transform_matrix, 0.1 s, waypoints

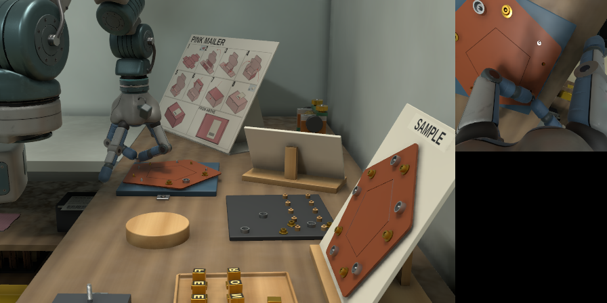R 413 139 23, 1 0 -100, -64 77 -1, 5, tips 0 -12 128, 120 0 142, 0 13 127, -120 0 142. Base. Camera 81 -976 358, 42 87 -26, 90 -44 0
matrix: -0.765 -0.644 0.007 0.413 -0.644 0.765 -0.001 0.139 -0.005 -0.006 -1.000 0.023; gripper: 0.005; thumb: 0.000 -0.012 0.128; index: 0.120 0.000 0.142; middle: 0.000 0.013 0.127; ring: -0.120 0.000 0.142
base: 0.000 0.000 0.000

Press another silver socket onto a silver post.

matrix: -0.774 -0.634 0.002 0.413 -0.634 0.774 0.003 0.139 -0.003 0.001 -1.000 0.021; thumb: 0.000 -0.012 0.127; index: 0.121 0.000 0.141; middle: 0.000 0.011 0.127
base: 0.001 0.000 0.000
